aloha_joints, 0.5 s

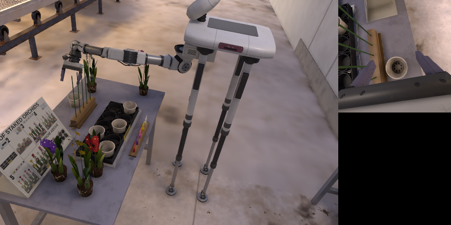R joints -37 102 108 51 104 92 -103, 900 283 194, -1 59 -81, 100 1 0, 96. Torso joints 679. Base. Camera 119 1569 1107, 8 -79 -61, -97 -19 13
[-0.649, 1.783, 1.884, 0.890, 1.821, 1.605, -1.790, 0.87, 0.679, 0.000, 0.000, 0.000]

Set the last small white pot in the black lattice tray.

[-0.501, 1.658, 1.955, 0.723, 1.849, 1.699, -2.021, 0.87, 0.679, 0.000, 0.000, 0.000]
